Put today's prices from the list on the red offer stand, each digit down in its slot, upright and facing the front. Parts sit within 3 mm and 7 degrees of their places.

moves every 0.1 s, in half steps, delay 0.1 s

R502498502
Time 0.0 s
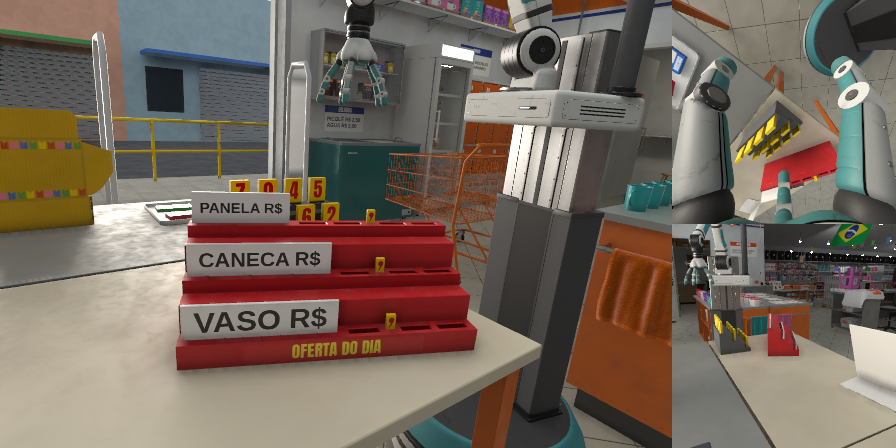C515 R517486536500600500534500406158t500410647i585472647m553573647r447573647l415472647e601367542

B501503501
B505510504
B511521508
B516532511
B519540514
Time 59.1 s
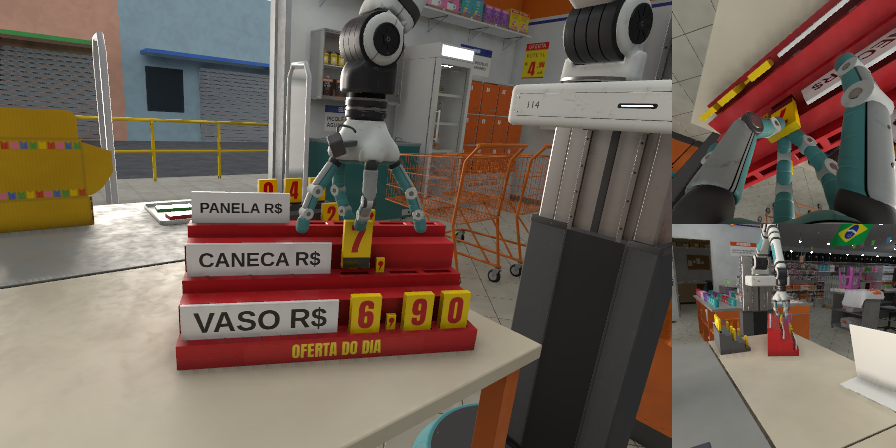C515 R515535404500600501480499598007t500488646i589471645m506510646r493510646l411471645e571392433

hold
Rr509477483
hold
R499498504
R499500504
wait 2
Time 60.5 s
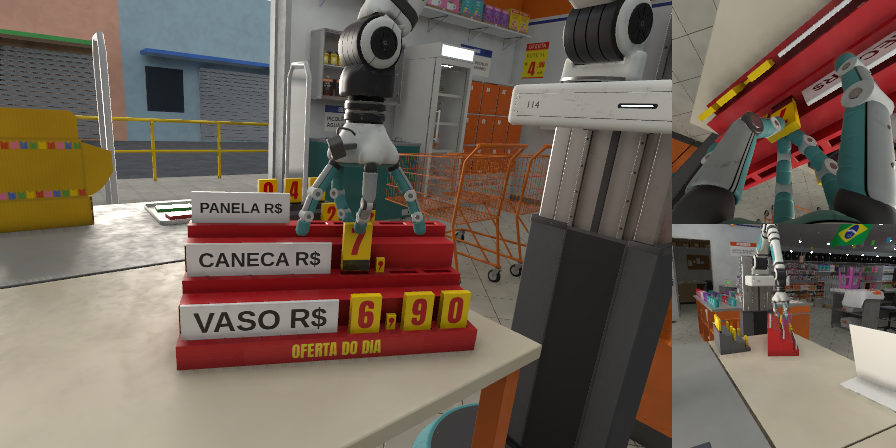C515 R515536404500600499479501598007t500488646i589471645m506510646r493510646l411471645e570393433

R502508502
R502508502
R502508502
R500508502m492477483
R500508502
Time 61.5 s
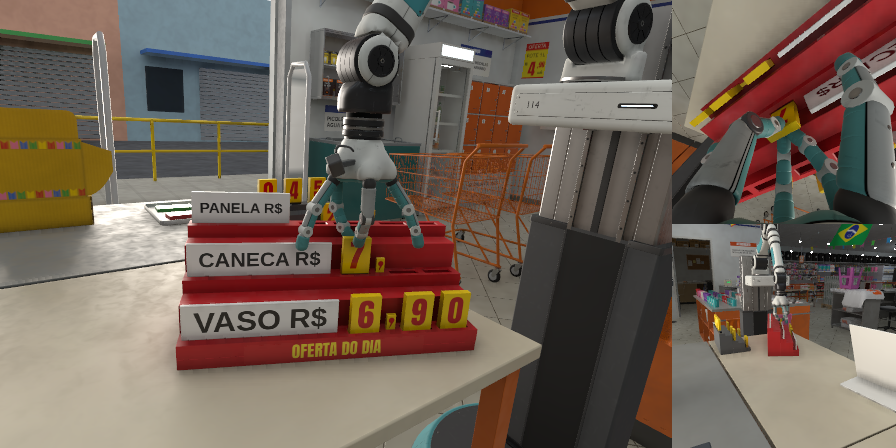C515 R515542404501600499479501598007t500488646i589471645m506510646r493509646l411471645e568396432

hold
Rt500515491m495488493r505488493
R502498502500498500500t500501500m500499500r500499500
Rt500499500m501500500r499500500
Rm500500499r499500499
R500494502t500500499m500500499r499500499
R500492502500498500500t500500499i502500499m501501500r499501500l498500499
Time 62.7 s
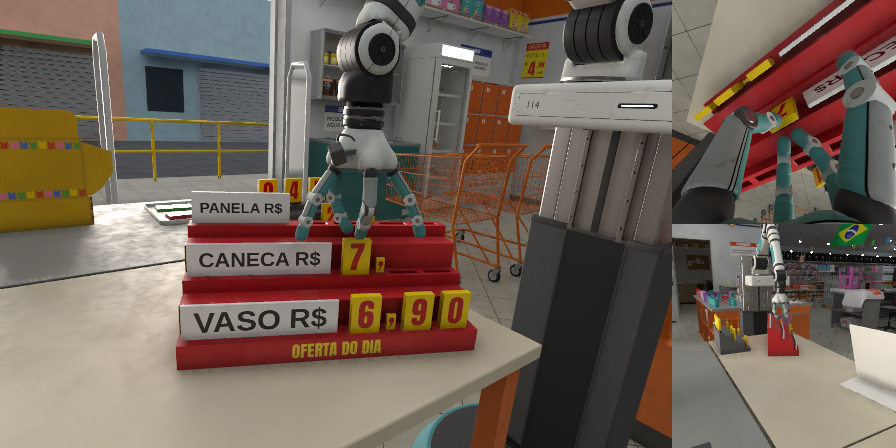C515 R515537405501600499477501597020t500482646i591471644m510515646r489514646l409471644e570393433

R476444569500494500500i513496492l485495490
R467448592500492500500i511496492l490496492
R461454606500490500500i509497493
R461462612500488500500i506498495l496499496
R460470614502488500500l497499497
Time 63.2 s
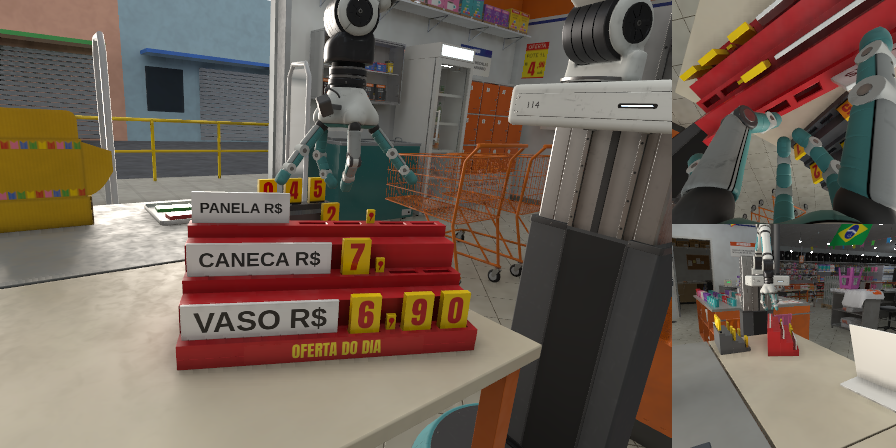C515 R509523422501600499472501596021t500481646i608465634m511515646r489515646l391464633e573385446

R460474614502490500500
R458478613502490500500i501500499l496499496
R458484615502488502500
R460490616502488502500
R460494616500490500500
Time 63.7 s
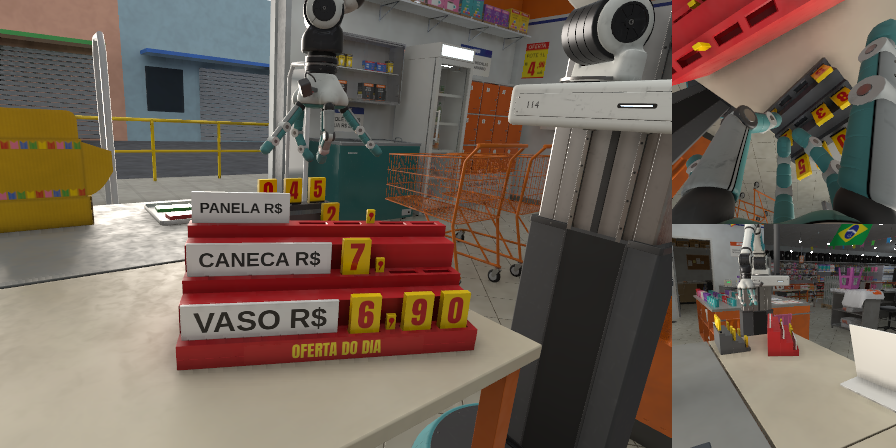C515 R496516456501600499460501592021t500481646i612464630m511515646r489515646l389464631e571384461

R460500614500490500500
R461508608502490502500i502499498
R467514596502490502500
R473522579502492500500
R480528562502494500500
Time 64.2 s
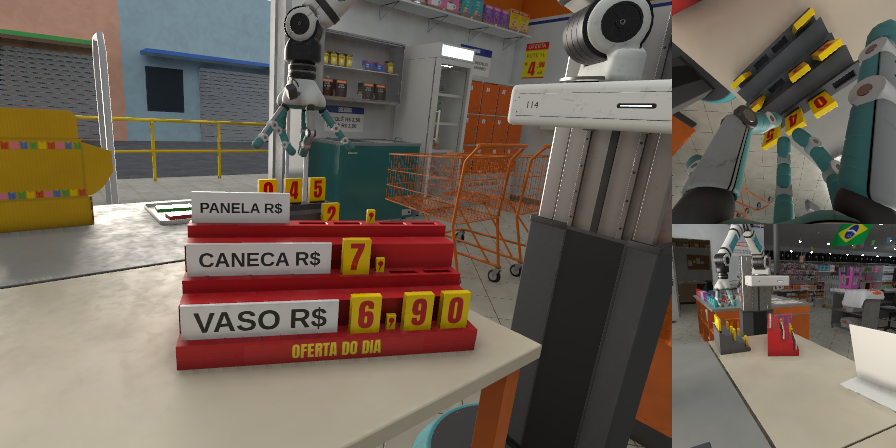C515 R486517484500600499452501588021t500481646i612464630m511515646r489515646l389464631e565392474

R486532541
R495530522
R499522508
R502514500
R504508499500498500500
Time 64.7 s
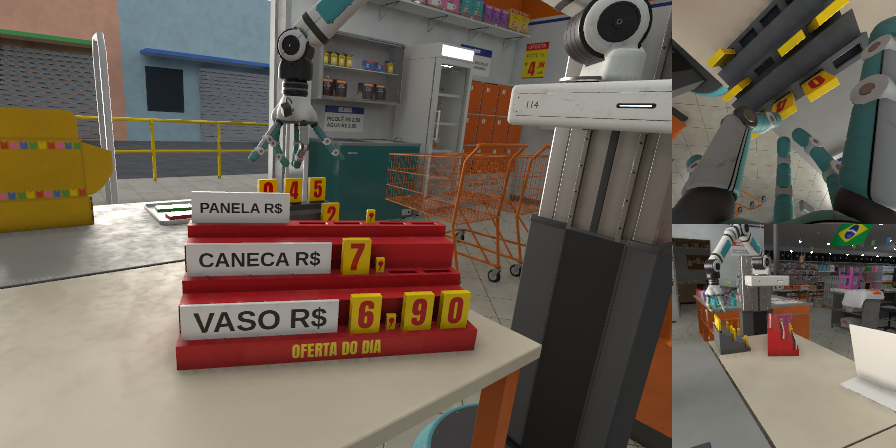C515 R481525497500600499449501586021t500481646i613463629m511515646r489515646l389464631e559400480

R504504499
hold
hold
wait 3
R502496498
hold
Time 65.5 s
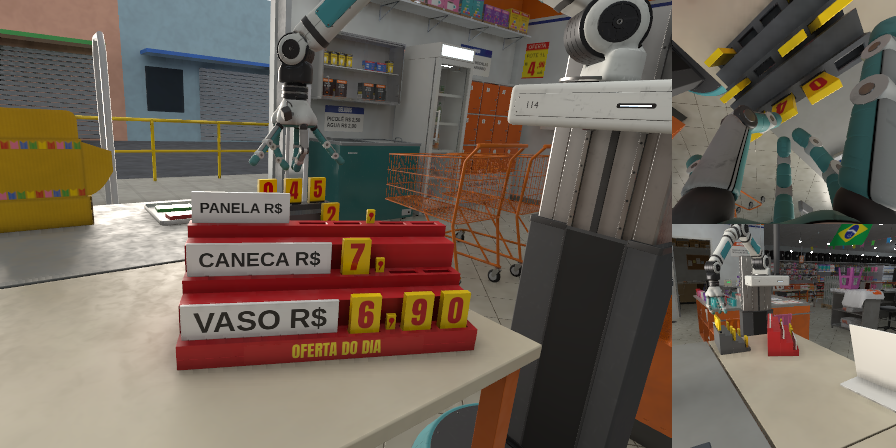C515 R481527497500600499448501585021t500481646i613463629m511515646r489515646l389464631e559401480

R504498499
hold
hold
R504510499
R504520499
R502526498
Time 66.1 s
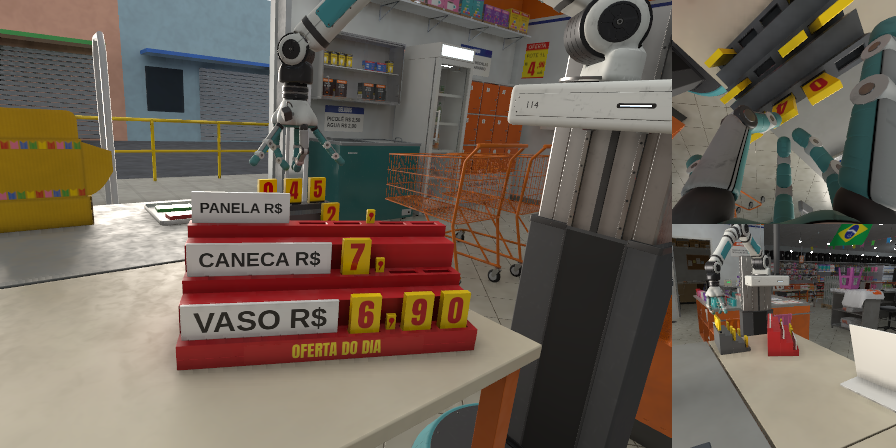C515 R482528496500600499448501585021t500481646i613463629m511515646r489515646l389464631e559401480

R502524500500498502500
R504518501
R502510500
R502504500
hold
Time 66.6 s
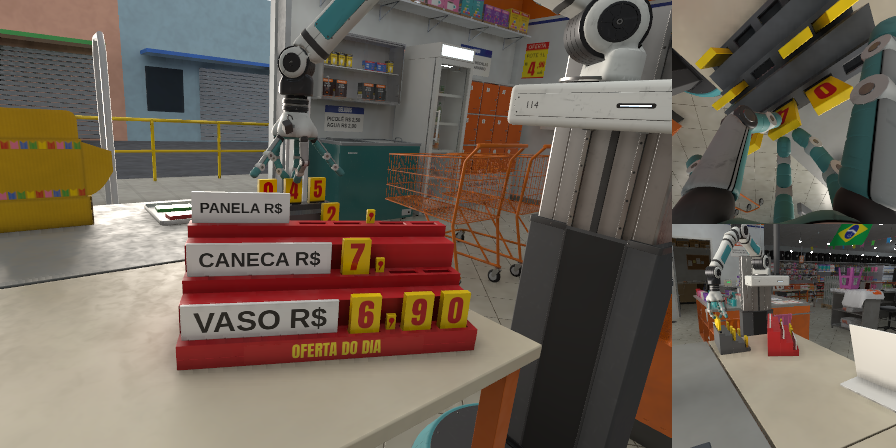C515 R482534496500600499447501585021t500481646i613463629m511515646r489515646l389464631e557404480

hold
R502498498m500499500r501499500l498499498
R500498498500502500500t500504500m498496500r503497500
hold
Rm497496500r503496500
R504498501500502500500t500504500m497496500r502496500
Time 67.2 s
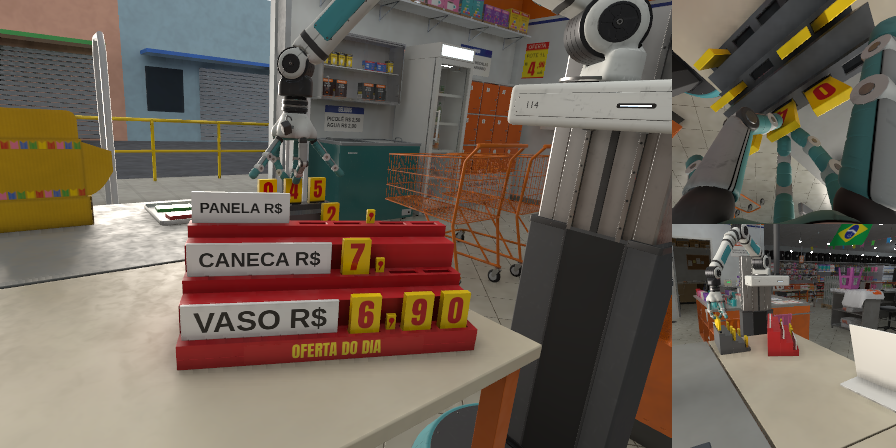C515 R481534496500600499448501585016t500484646i613463629m510513647r491513646l389464631e557404480

R504496501m497496500r503496500
R502488498t500499500m499499499r500499499
R502478498t500510494i498501502m494492494r506492494l500500499
R504456497t500521486i496502504m489484487r511485487l503501502
R507438493t500528480i493503506m485480483r514480483l505502504
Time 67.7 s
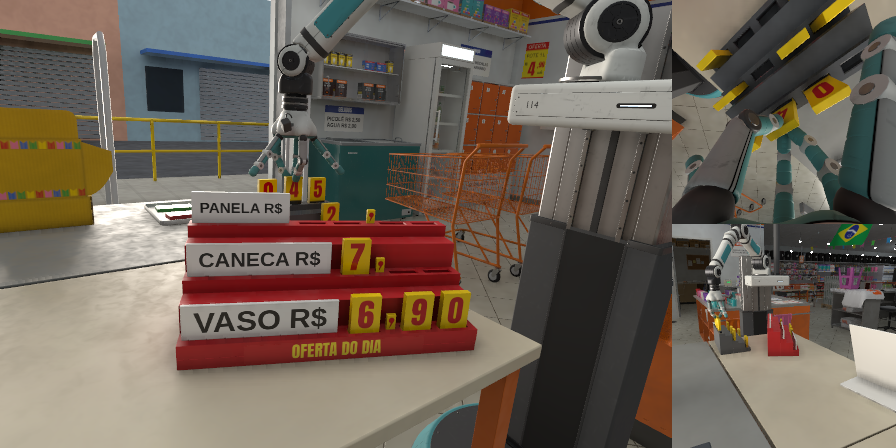C515 R481532496500600499449501586010t500485646i613463629m507510646r493510646l389464631e557403480

R518430474500504500500t500526481i493502506l505502504
R531428452500506500500i494502505m487480483l504501503
R546432428502508500500i494502505
R559442409500510500500i494502504l501500500
R564456398500510498500
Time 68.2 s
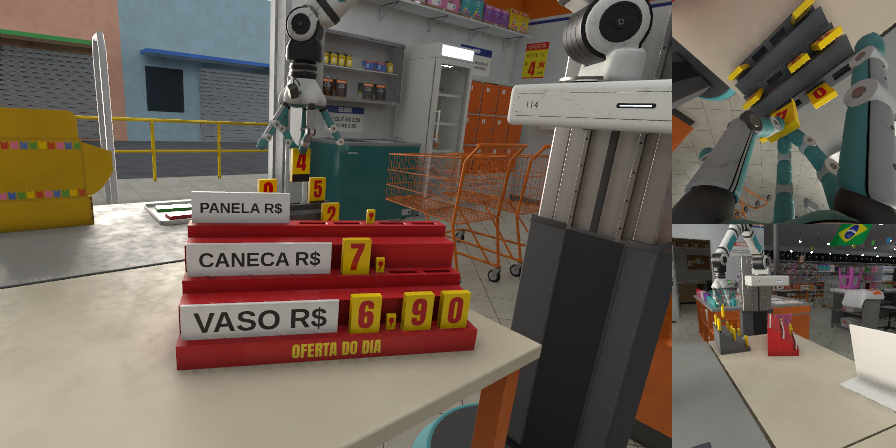C515 R487514486499600500452500588007t500488645i604466637m506509646r494510645l401468640e567389473

R565466396500512498500
R567476394498512500500i495501503m487480484
R567484394498512500500i494502503
R567492394500512498500
R567498394500512498500t500525481i496501502r512480484
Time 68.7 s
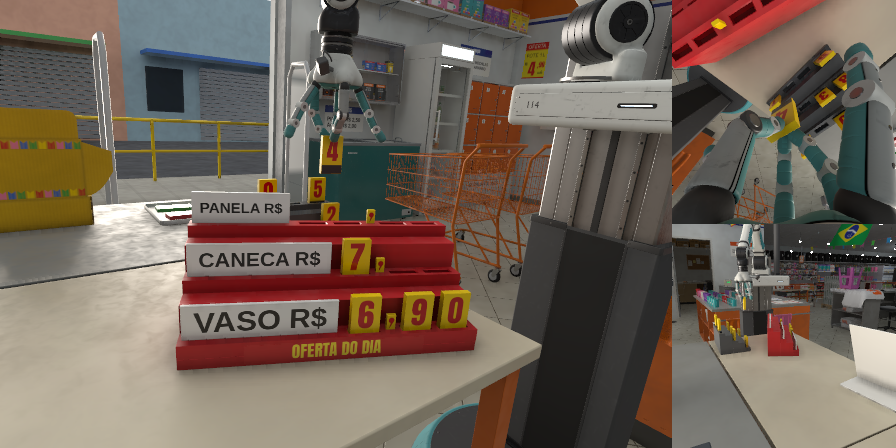C515 R503506460499600500461500592007t500488645i597468641m506509646r494510645l405469643e582376461

R567508394498512500500i496501502m488480484
R567516394498512500500
R566526398498512500500
R562536401498510500500
R556550411498510500500
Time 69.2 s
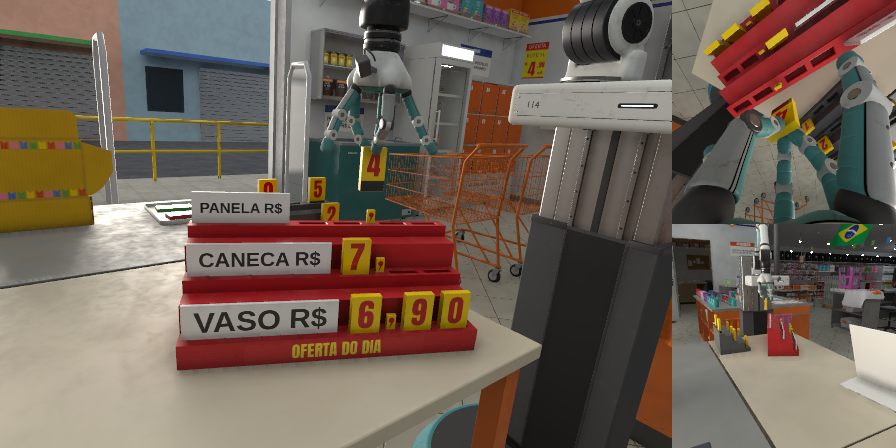C515 R523510427500600501473499596007t500488645i590471645m506509646r494510645l405469643e590373449

R549560424498508500500
R536566446498506500500
R522566469
R512556485498502500500
R505544495
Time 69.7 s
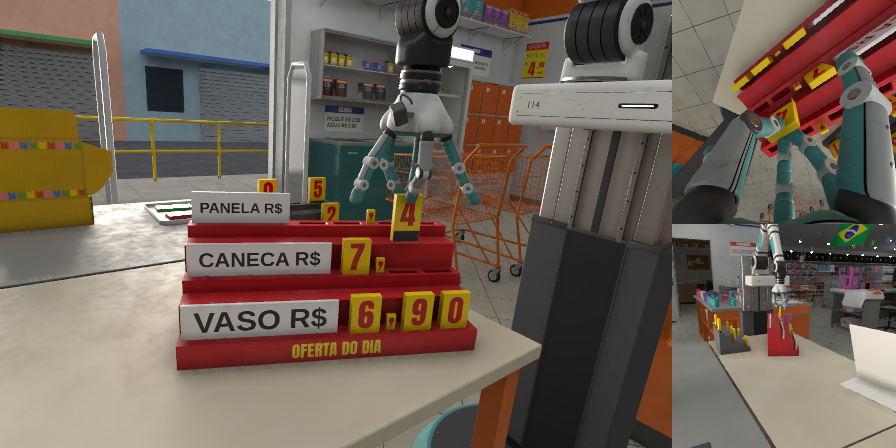C515 R534524409500600501480499598007t500488645i590471645m506509646r494510645l405469643e584379437

R502528500
R501516504500500500500
R499508504
R500504502
R500502502
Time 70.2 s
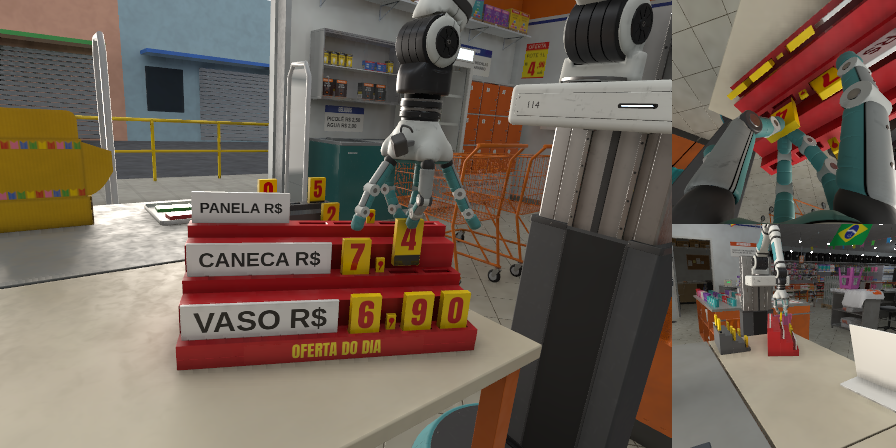C515 R535534407500600501480499598007t500488645i590471645m506509646r494510645l405469643e580384434

hold
R501500504i499501500m489479484r511480485
R501500504
R502500502
hold
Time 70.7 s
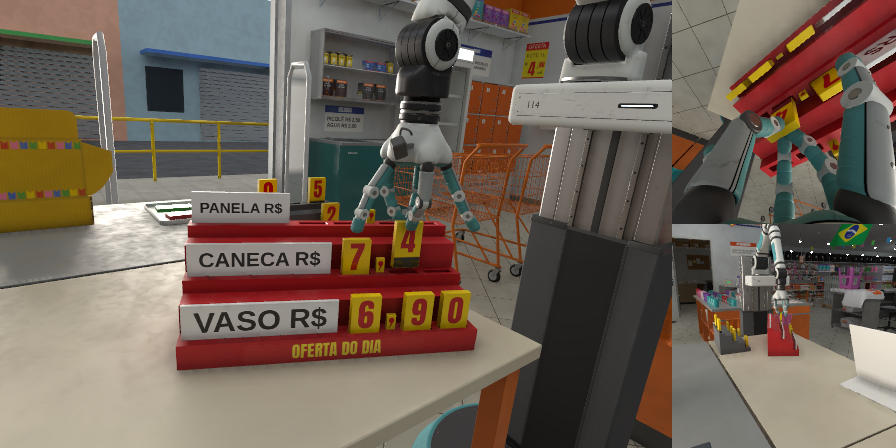C515 R535535407500600500480500598007t500488645i589471645m506509646r494509645l405469643e580384433

hold
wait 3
R499500506
hold
hold
hold
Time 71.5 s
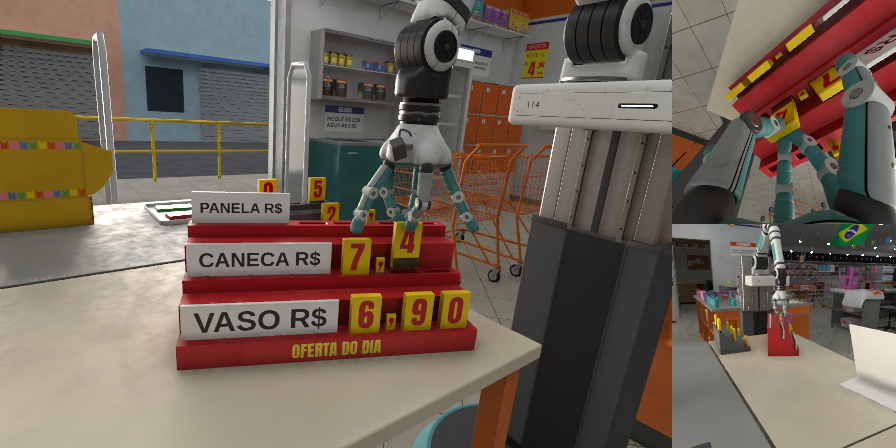C515 R535535408500600500480500598007t500488645i589471645m506509646r494509645l405469643e579384433

R499500504
R499504508496502499500
R499506508
R499508506
R499508504
R502508502
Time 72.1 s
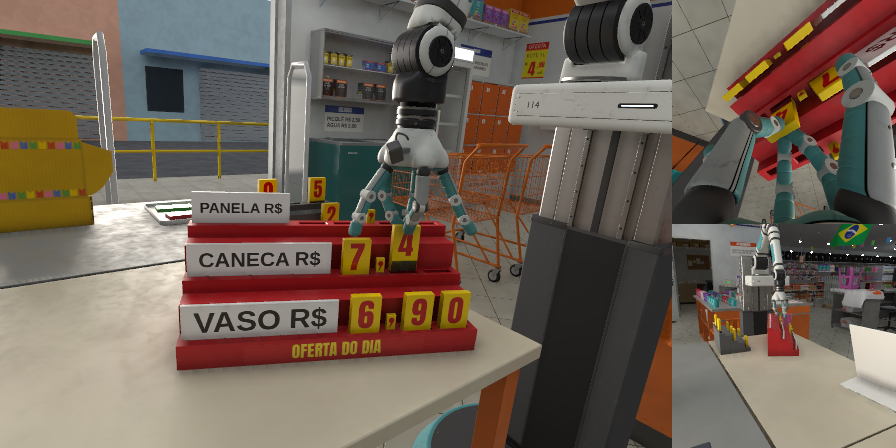C515 R535537408500600499481501598007t500488645i589472645m506509646r494509645l405469643e578385434

R502508502
R502508502r510479485
R500508502
R502508502
R501508504
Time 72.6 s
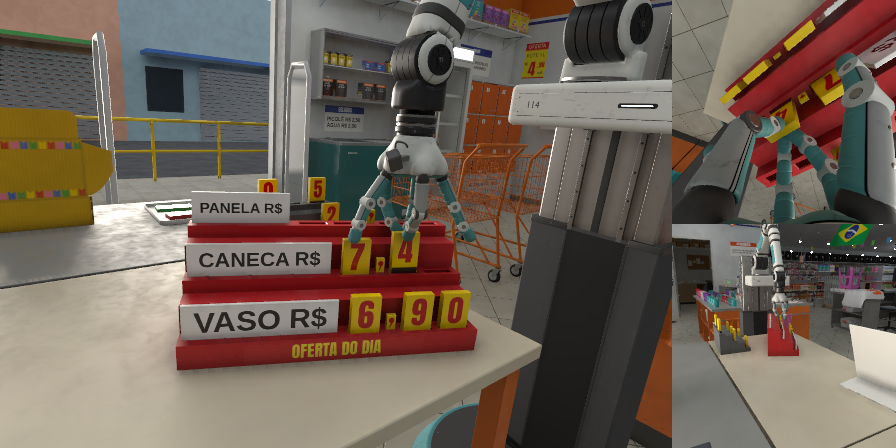C515 R535540408500600499481501598007t500488645i589472645m506509646r494509645l405469643e576387433

R501508504
R500508502
Rm490478484
hold
hold
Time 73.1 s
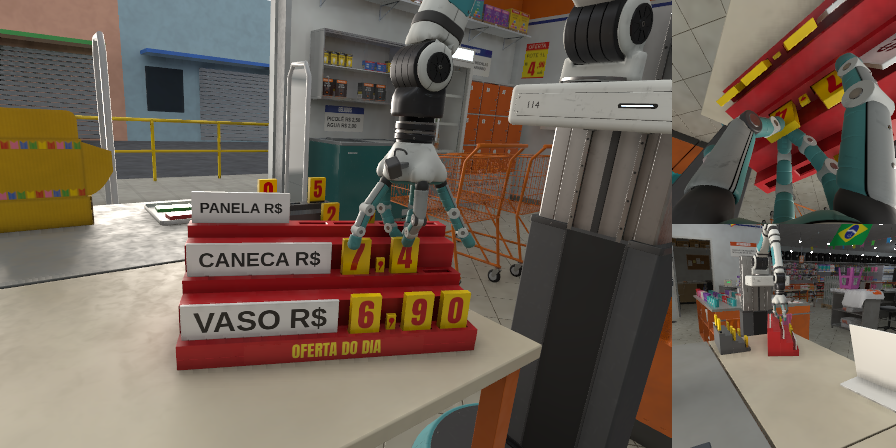C515 R535542408500600499481501598007t500488645i589472645m506509646r494509645l405469643e575388432

Rt500518488m493485490r507486491l497499498
Rt500504498m498496498r502496498l499500500
Rt500499500m500501500r499500500
R502498502498498500500r500501500
R502496502t500500499m500500499r500501499
R501492504t500500499m501500499r500501499l501500500
R501486504t500497500i504499498m503503500r497503500l497499498
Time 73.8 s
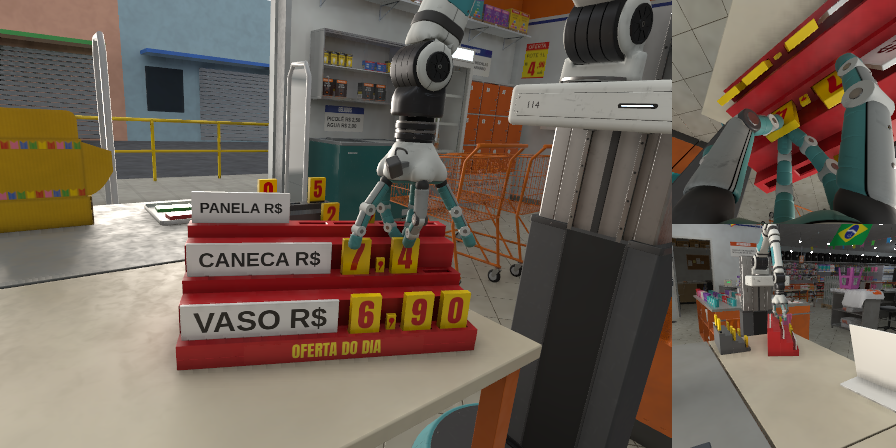C515 R535542408500600498480502598012t500485646i589472645m507511646r493511646l405469643e575388432

R499478504t500497500l498499499
R497460506500498500500i505498498l496499498
R491444509i510496494m501502500l491497494
R473434521500496500500i512496492m501501500r499501500l493498495
R451434534502492500500t500499501i513496491l490497491
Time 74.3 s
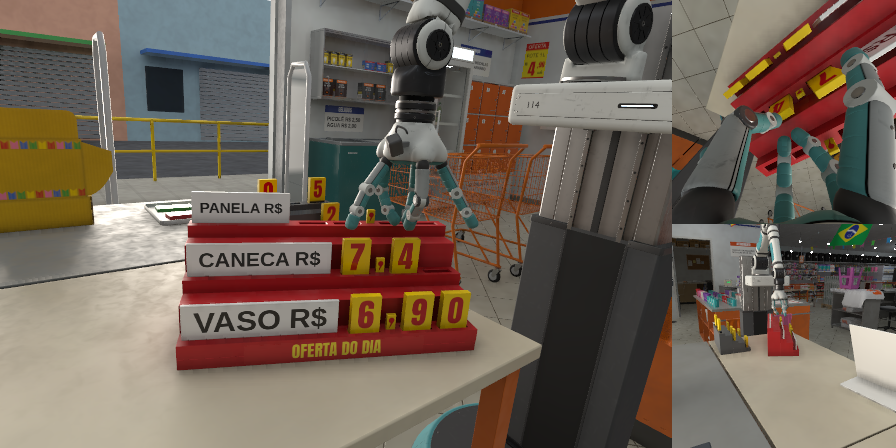C515 R534533409500600498480502598019t500482646i595469642m510514646r490514646l400468640e580383436

R429444547502488500500r499501501
R412456557500486500500i507498495l493498494
R402470566500486500500i505498496m501501500
R400484567502486500500i504498496l494498495
R400496567502484500500
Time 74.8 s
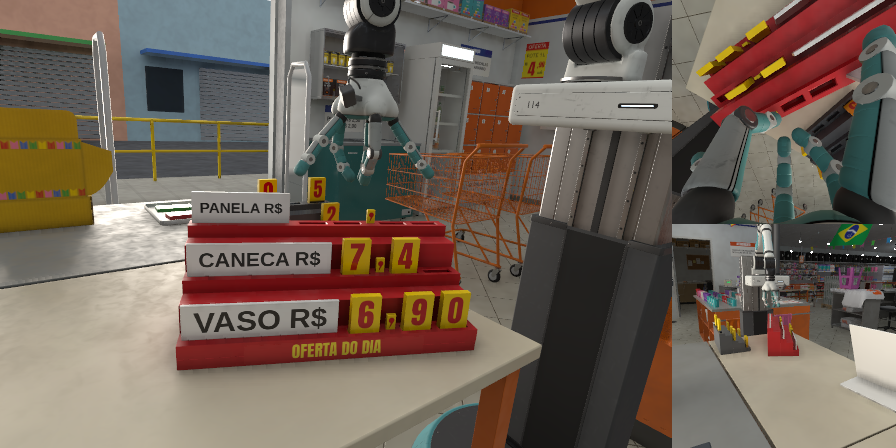C515 R513519422500600498469502595021t500481647i610465632m511515646r489515647l392465634e578381446

R400506567500484502500l497499497
R400520565500484502500i501500499l498499498
R405530564502486502500
R416542557502488502500
R429550549502488502500
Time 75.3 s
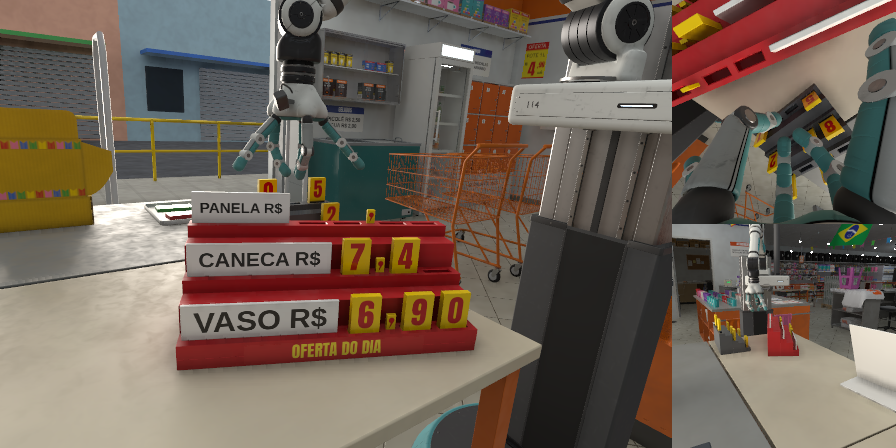C515 R488522439501600499456501590022t500481647i612463629m511516646r489515647l388464630e562395453

R447554535502490502500
R465554523500494502500
R482548514
R493538505
R500526500
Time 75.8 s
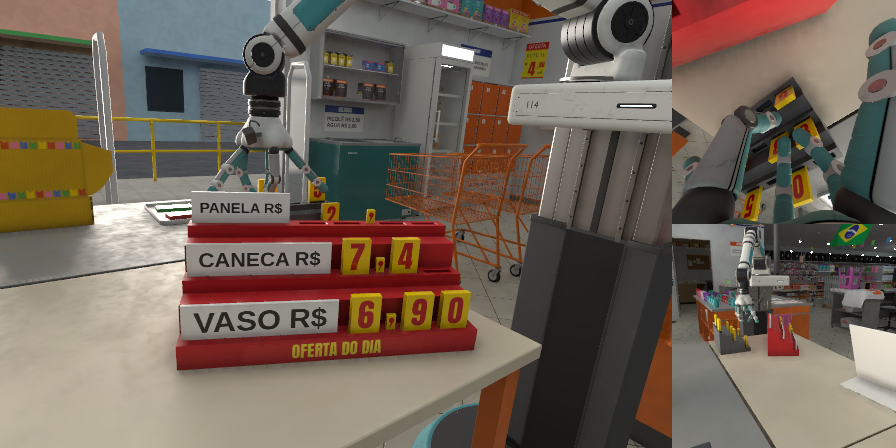C515 R471538450501600499449501586022t500481647i612464629m511516646r489515647l387463629e551412457

R502516500
R500506500
R502502500
hold
hold
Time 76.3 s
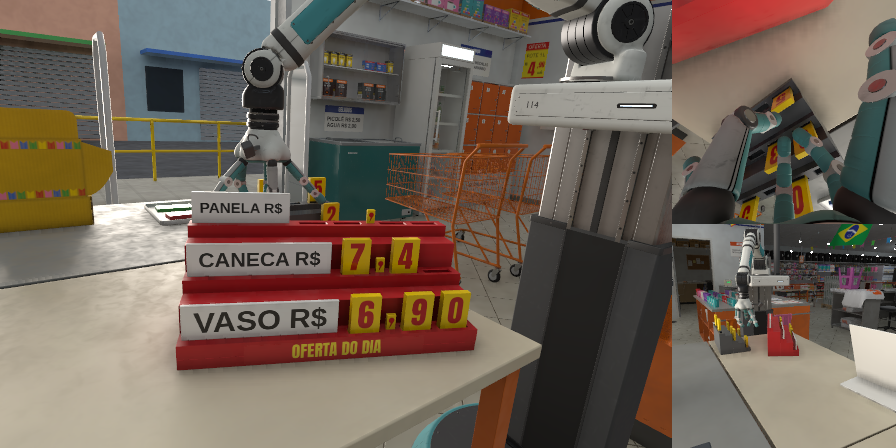C515 R471542450500600499449500586022t500481647i612464629m511516646r489515647l387463629e550415457

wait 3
R502498498
hold
hold
R504498501
hold
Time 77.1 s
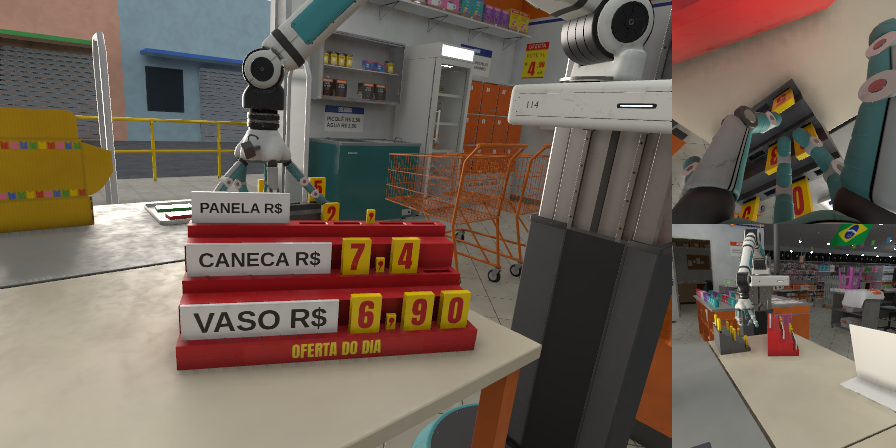C515 R471542449500600499449500586022t500481647i612464629m511516646r489515647l387463629e550415457

R502500500
R502510500500498500500
R502524500
R502540500500498500500
R502552500
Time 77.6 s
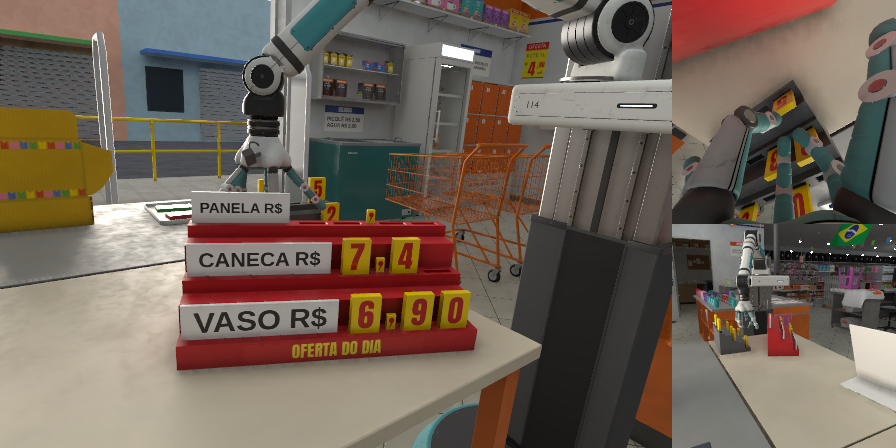C515 R471546449500600500448500585022t500481647i612464629m511516646r489515647l387463629e549417456

R502552500
R502542500
R504528501
R502518500
R502510500
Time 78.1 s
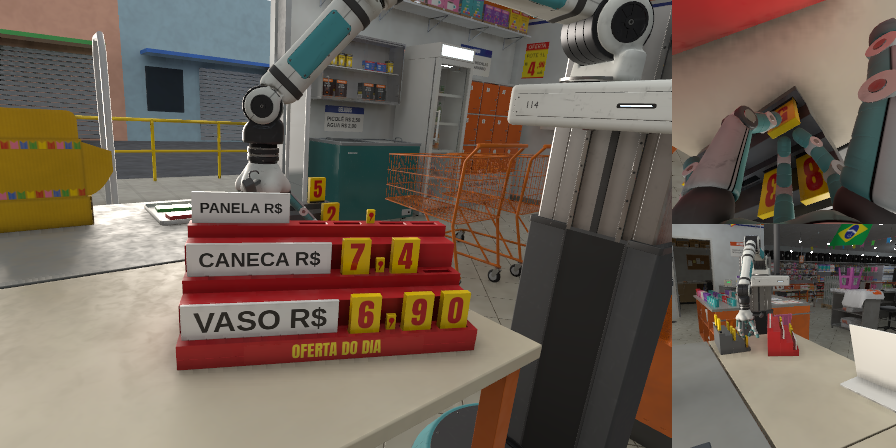C515 R471558449500600500447501585022t500481647i612464629m511516646r489515647l387463629e546425456

hold
R502498500
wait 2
Rt500504500m498498501r502496500
Rt500505500m498497501r503495500
R502498500500502500500t500505500m497496500r503495500
Rt500505500m496495499r504495499
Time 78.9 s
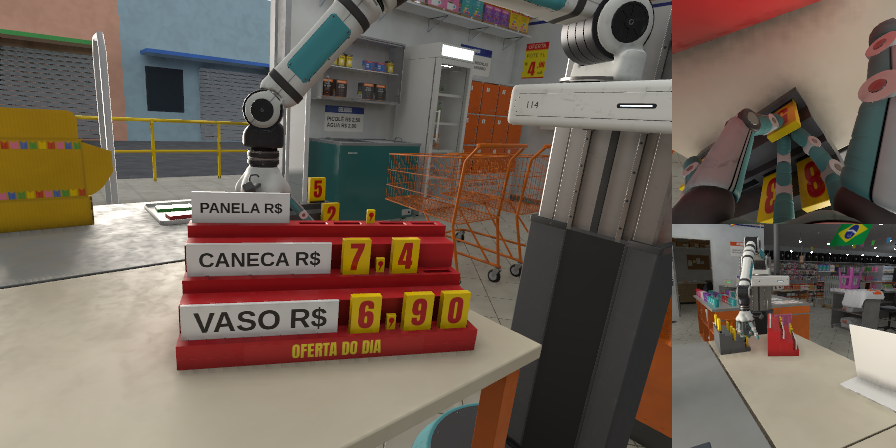C515 R471559449500600500448500585016t500485647i612464629m510514647r491512647l387463629e546427456

Rm496495499
R500496500t500500499m498497500r501499499
R502488500500502500500t500512493i499500501m495492495r507490494l501500501
R502478500t500522485i497501503m490485488r512483487l504501504
R504458499t500529478i495502505m486480482r516478481l507502506
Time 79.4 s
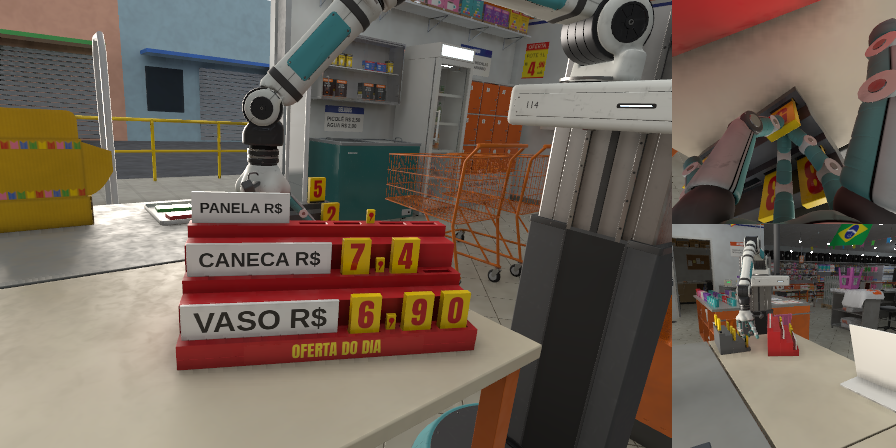C515 R471558449500600500449501586009t500487647i612464629m507510647r493510647l388463630e546426456

R508440497i494502505l507502506
R521420491500502500500i494502505r514478482l506502505
R541410481500504500500t500527480i494502505l506502505
R562408472500508500500i494502504m487480483l506502505
R578412464500510500500i494502504r513477482
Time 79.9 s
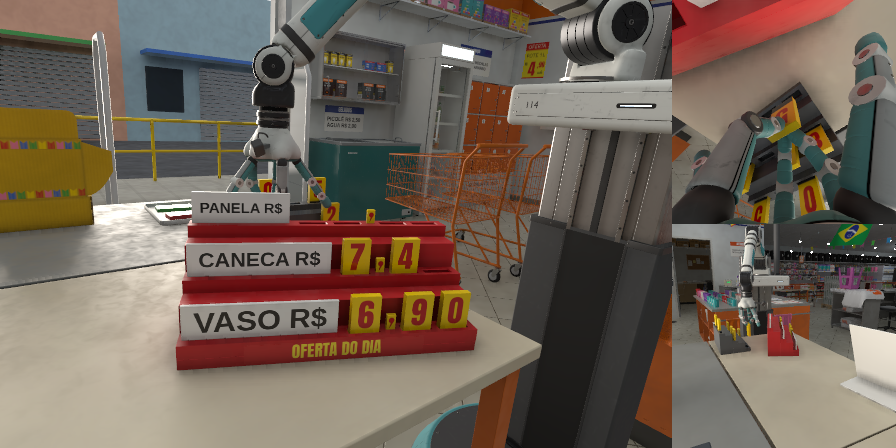C515 R478539446500600500451500587007t500488646i604466637m506510646r494510646l397466638e552410455

R586420459500510498500i494502504
R590428458500512498500i493502504
R595436454500512498500i493502504
R599442453500512498500i493502504
R603450451500512498500i494502503
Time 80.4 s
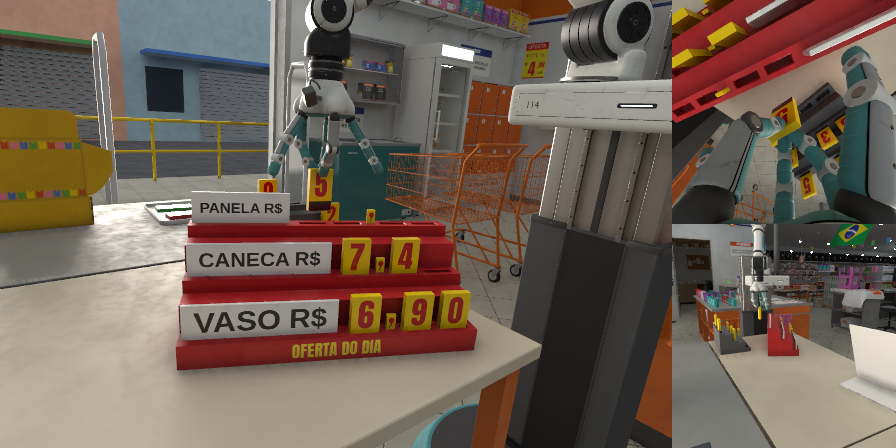C515 R502519434499600500461500592007t500488646i594470643m506510646r494510646l400467640e571386451

R608458450500512498500
R610472450500514498500
R608484450500514498500
R603502451500512498500m488479483r512477482
R597520457498512500500
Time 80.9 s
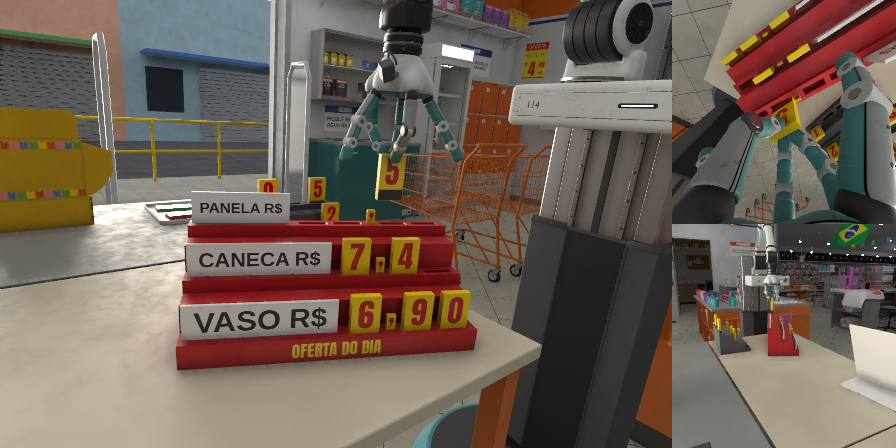C515 R531511420500600501472499596007t500488646i589471645m506510646r494510646l400467640e592372447

R579540464498510500500
R560556474500508498500
R541566483
R523566491498502500500
R512554500
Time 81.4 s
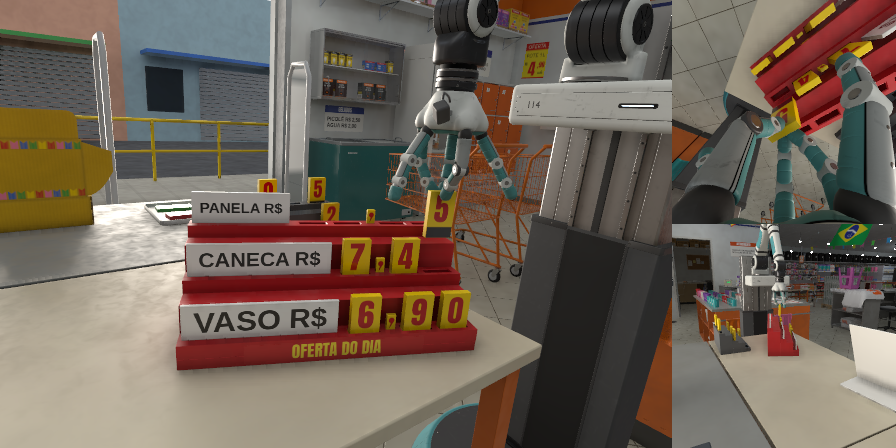C515 R549525411500600501479499598007t500488646i589471645m506510646r494510646l400467640e593373439

R504540503r511476481
R502526502
R502516502
R500508502
R499502504
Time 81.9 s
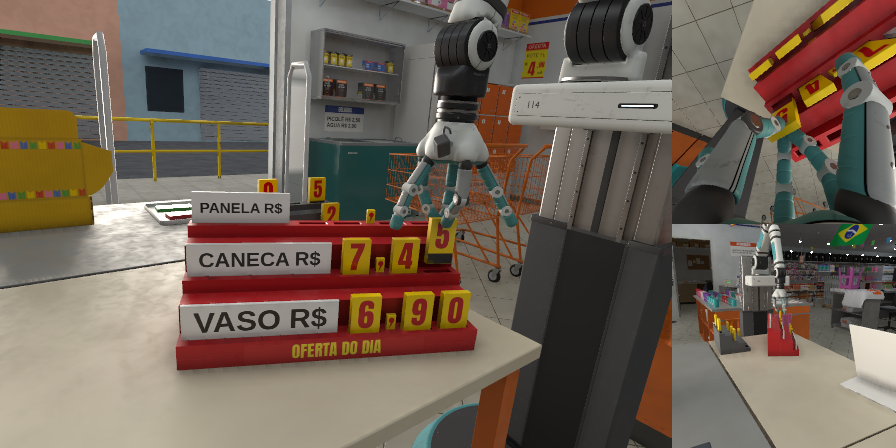C515 R550534411500600500480500598007t500488646i589471645m506510646r494509646l400467640e586379435

R501502504
hold
R500500502
R500500502
hold
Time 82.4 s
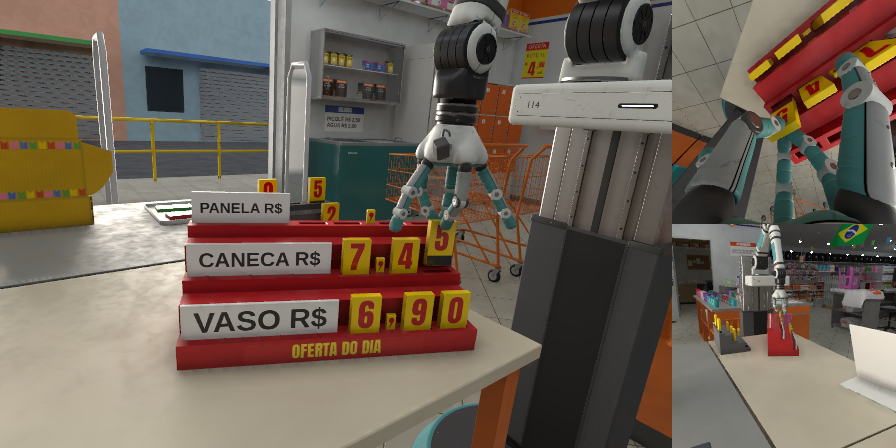C515 R550535411500600500480500598007t500488646i589471645m506510646r494509646l400467640e586379434

hold
Rm489479483r510475482
hold
R499500504
hold
hold
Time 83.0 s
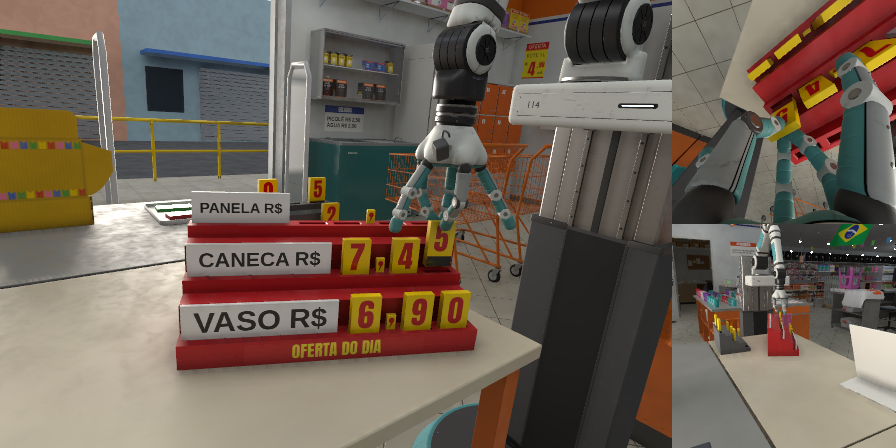C515 R549535411500600500480500598007t500488646i589471645m506510646r493509646l400467640e585380434

R501498504
hold
hold
R500500502
R500504500500500498500
R502508500501500496500
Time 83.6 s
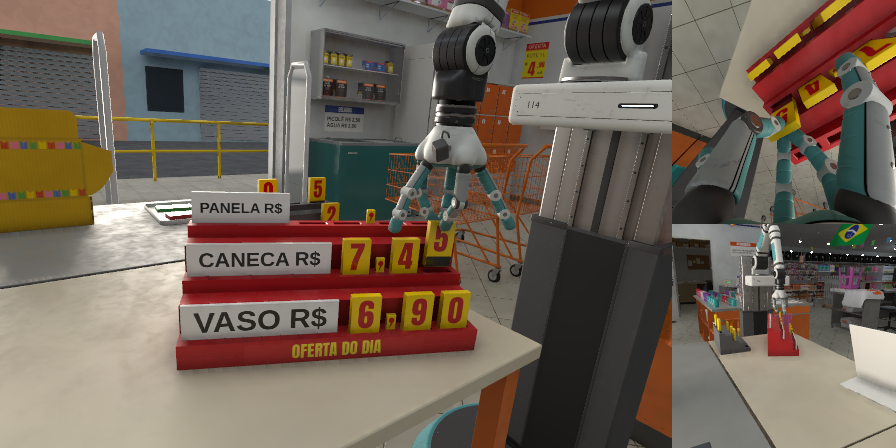C515 R549535411500600500480500598007t500488646i589471645m506510646r493509646l400467640e585380434

R502510502m490478484r510475482
R499508504
R501508504
R502508502
R502508502
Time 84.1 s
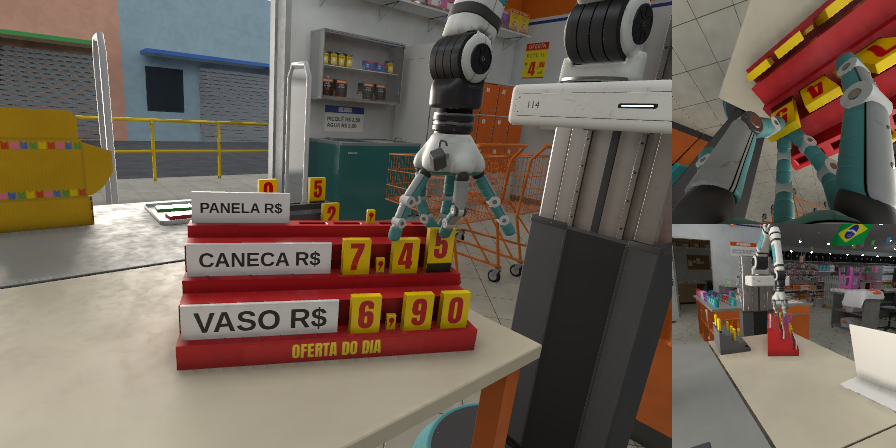C515 R550538411502600501480500598007t500488646i589471645m506509646r493509646l400467640e583382433

R500508502
R500508502
R502510502
R501510504
R499506504
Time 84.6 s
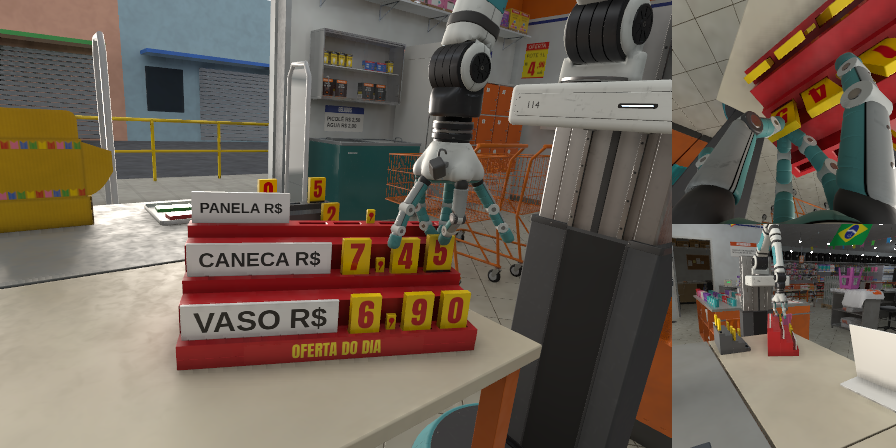C515 R550541411502600501480500598007t500488646i589471645m506509646r493509646l400467640e581384432

R500500502
hold
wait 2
Rt500514491m495488493r506487492
R502498502498498500500t500499500m500499500r500499500
Rm500501500r499500500
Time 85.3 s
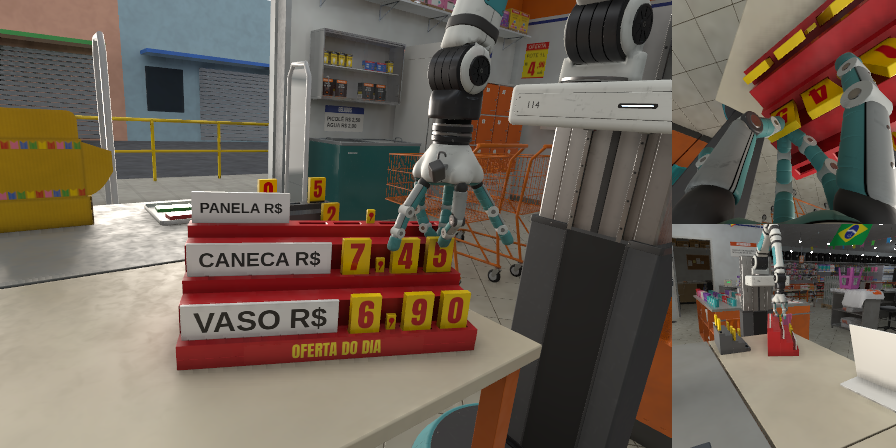C515 R550542411502600501480500598008t500488646i589471645m507510646r493509646l400467640e580384431

Rm500501500r499501500
R499496504500498500500t500501499m500501499
R499494504t500500499m501500499r499501499
R500486502t500496499m503503499r497503499
R502478502r497504499
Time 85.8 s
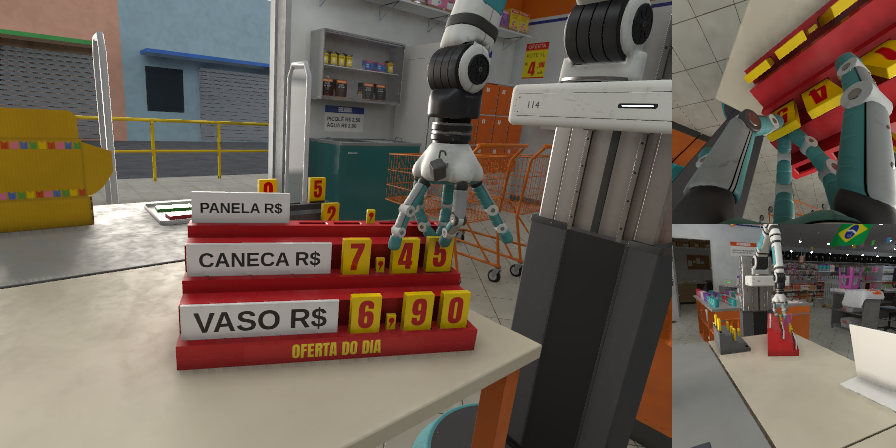C515 R549541411502600500478500597012t500485646i589471645m507512646r492511647l400467640e581384432

R497466508i502499499r498503500l499500499
R488454515500498500500i512496493m502502501r498502501l493498495
R470448528500496500500t500500501i513496492l492498494
R450450544500494500500i513496492l492497494
R431458559500492500500i511497492l493498494
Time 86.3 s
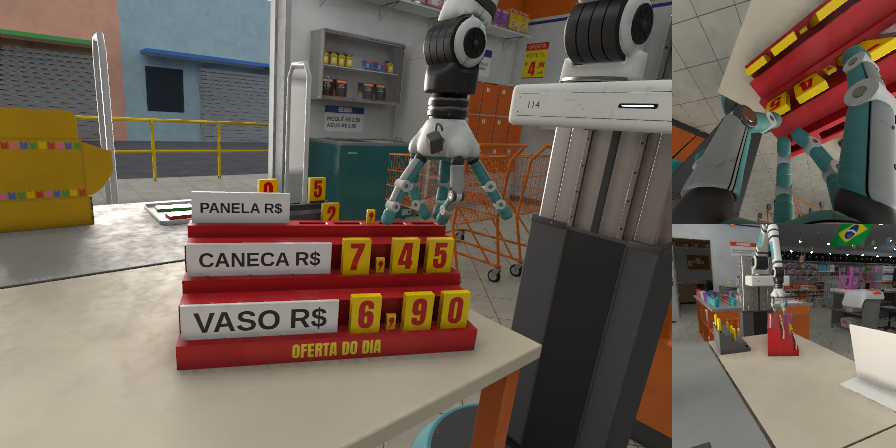C515 R546531414502600500476500597021t500481646i598468640m510515646r489515647l395466636e586378438

R418464572500490502500i509497494l496499496
R413470577500488502500i507497494l496499496
R411478579502488500500i505498496l497499497
R411484579502488500500
R411488577500488502500i504499497
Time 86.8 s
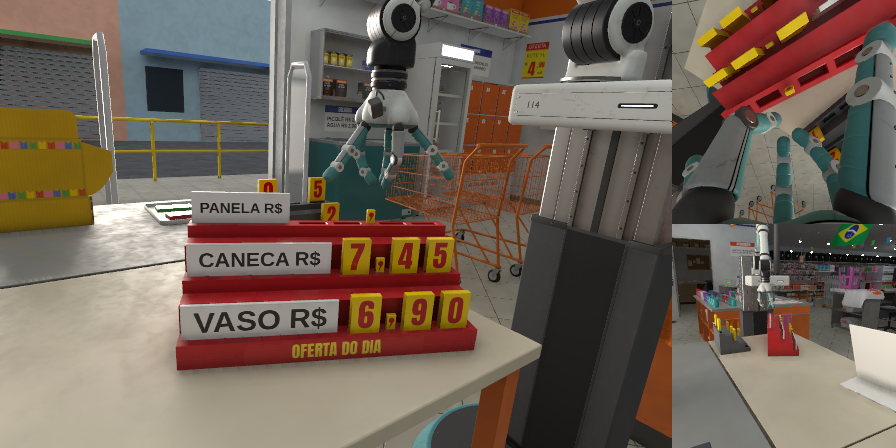C515 R524522433502600500467501594021t500481647i610464632m511515646r489515647l389464630e581378450

R411492577500490502500i502500498
R411494579502490502500i501500499
R411498579502488502500
R413504575500488502500i502499497
R418508570500490502500
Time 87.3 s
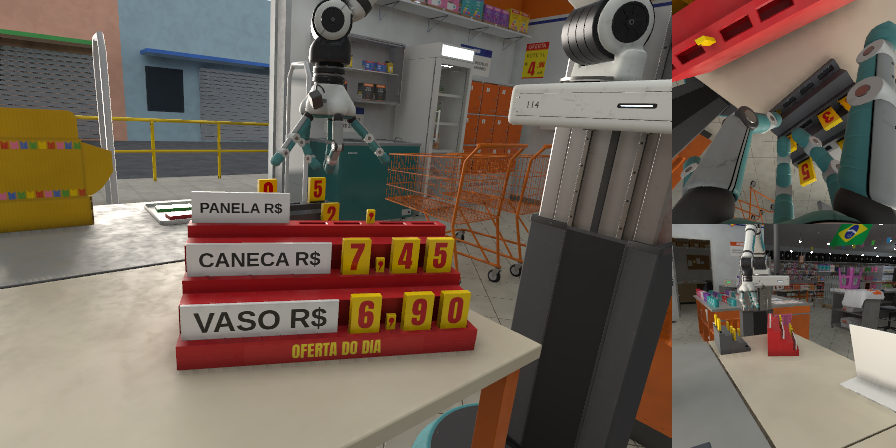C515 R498521454501600500457500590021t500481647i611464631m511515646r489515647l387464629e570386459

R427512565502492502500i503499497
R440516554502492502500
R452518542500494502500
R468520528500496502500
R481522518
